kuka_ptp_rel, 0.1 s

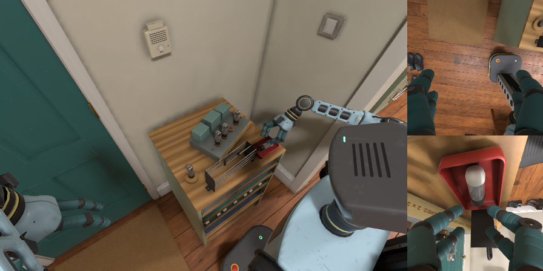R joints 119 104 -120 121 117 -68 -149, 383 -305 880, 21 61 -76, -95 32 0, 33, tips 19 -24 131, 19 25 131, -19 24 131, -19 -24 131. L joints -2 143 14 66 140 -115 86, 369 432 1228, 0 0 -100, 0 -100 0, 112, tips 19 66 131, 19 -66 131, -19 -66 131, -19 66 131. Torso joints 589. Base. Camera 142 282 1592, 50 -40 -77, -66 -75 -4

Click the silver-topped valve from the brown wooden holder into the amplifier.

R: PTP_REL {A1 0.56, A2 -3.76, A3 3.33, A4 3.22, A5 -3.83, A6 -1.00, A7 13.87}
R: GRIP(32.7)
L: PTP_REL {A1 -0.06, A2 0.02, A3 0.01, A4 -0.04, A5 0.01, A6 0.01, A7 -0.01}
